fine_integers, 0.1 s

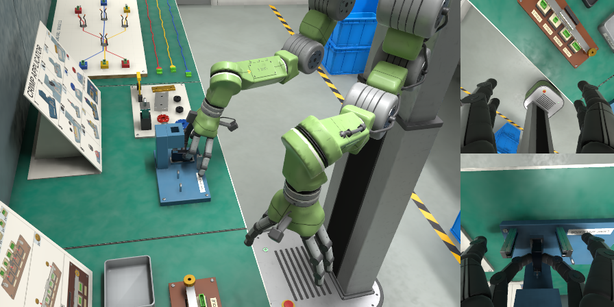R 466 -45 841, 34 -2 -94, 5 100 0, 126, tips 18 -87 140, 18 79 143, -18 13 143, -18 -14 144. L 386 462 997, -1 0 -100, 65 -76 0, 126, tips 18 74 147, 18 -74 147, -18 -74 147, -18 74 147. Base. Camera 682 970 1681, -24 -74 -62, -96 26 7
46590,-4523,84131,758,27926,-155,12610,1807,-8691,14008,1842,7851,14276,-1842,1294,14337,-1842,-1416,14383,38609,46158,99700,-29471,-10878,86,12610,1843,7400,14658,1842,-7407,14654,-1842,-7407,14654,-1842,7407,14654,0,0,0

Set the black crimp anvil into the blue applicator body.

46590,-4438,83869,751,27916,-157,12550,1794,-8798,13947,1842,7856,14282,-1842,115,13819,-1842,-140,13830,38605,46152,99705,-29464,-10875,83,12610,1843,7401,14657,1842,-7407,14654,-1842,-7407,14654,-1842,7408,14653,0,12,0
